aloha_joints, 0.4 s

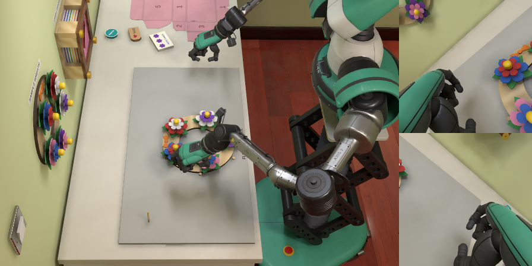R joints 57 80 -73 123 43 -54 57, 450 -289 122, 1 0 -100, 100 0 1, 16, tips 17 25 106, 17 69 108, 6 43 74, -10 40 66, -21 39 60. L joints 73 59 -89 113 41 -59 64, 502 187 111, 0 0 -100, -100 6 0, 34, tips 15 -13 110, 15 -80 111, 6 -43 74, -10 -41 66, -21 -39 60. Torso joints 328. Base. Camera 521 1194 1491, -3 -64 -77, -100 1 2
[1.277, 1.029, -1.547, 1.968, 0.718, -1.032, 1.116, 0.35, 0.015, -0.013, 0.110, 0.015, -0.080, 0.111, 0.006, -0.043, 0.074, -0.010, -0.041, 0.066, -0.021, -0.039, 0.060, 0.996, 1.398, -1.274, 2.151, 0.750, -0.938, 1.002, 0.16, 0.017, 0.025, 0.106, 0.017, 0.069, 0.108, 0.006, 0.043, 0.074, -0.010, 0.040, 0.066, -0.021, 0.039, 0.060, 0.328, 0.000, 0.000, 0.000]

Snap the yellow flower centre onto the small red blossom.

[1.267, 1.333, -1.508, 2.114, 0.813, -0.957, 1.003, 0.35, 0.015, -0.013, 0.110, 0.015, -0.080, 0.110, 0.006, -0.043, 0.074, -0.010, -0.041, 0.066, -0.021, -0.039, 0.060, 0.996, 1.398, -1.274, 2.151, 0.749, -0.939, 1.002, 0.16, 0.017, 0.025, 0.106, 0.017, 0.069, 0.108, 0.006, 0.043, 0.074, -0.010, 0.040, 0.066, -0.021, 0.039, 0.059, 0.328, 0.000, 0.000, 0.000]
